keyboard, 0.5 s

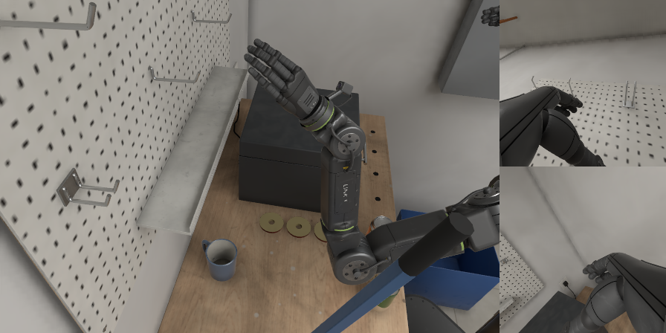R 618 380 900, -92 35 -18, -19 -1 98, 81, tips 13 -10 103, 18 89 104, 3 90 105, -11 90 102, -24 88 86. L 27 314 571, -80 -24 54, 17 78 60, 81, tips 13 10 103, 18 -89 104, 3 -90 105, -11 -90 102, -24 -88 86. Camera 953, 2 70 71, 100 -2 0

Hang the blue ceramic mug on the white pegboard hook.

L> a15 f41 s183 i19 q26 l15
